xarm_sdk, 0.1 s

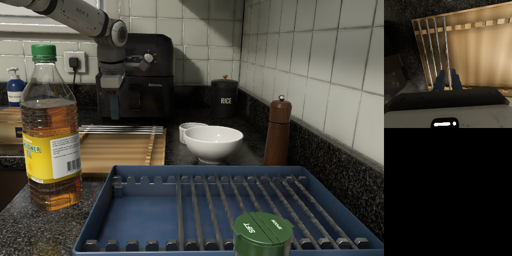R 419 685 994, 1 18 -98, -4 -98 -18, 15. Base. Camera 548 -226 1199, 10 96 -26, 100 -9 3
arm.set_servo_cartesian([419.3, 684.9, 993.7, -169.6, 0.0, -2.1])
arm.set_gripper_position(115)
base.move(0.0, 0.0, 0.0)

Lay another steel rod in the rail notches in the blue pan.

arm.set_servo_cartesian([420.0, 686.2, 980.5, -169.6, 0.0, -2.1])
